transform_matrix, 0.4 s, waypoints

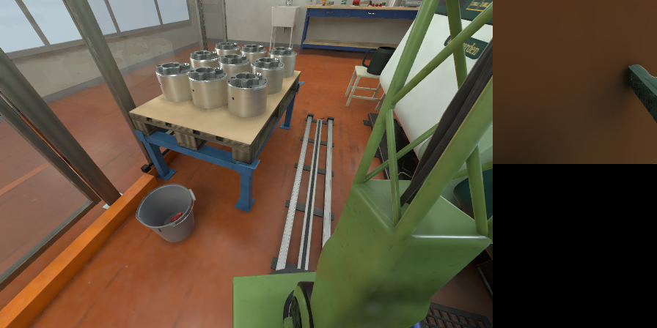R 582 42 1549, -27 35 90, -56 70 -44, 104. Base. Head -3 44. Camera 22 190 1089, 72 -4 -69, -5 -100 0
matrix: 0.784 -0.561 -0.267 0.582 0.621 0.703 0.346 0.042 -0.006 -0.437 0.899 1.549; gripper: 0.104
base: 0.000 0.000 0.000
head: -0.053 0.767

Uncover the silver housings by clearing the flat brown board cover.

matrix: 0.785 -0.559 -0.266 0.582 0.619 0.707 0.343 0.043 -0.004 -0.434 0.901 1.551
base: 0.000 0.000 0.005
head: -0.052 0.768
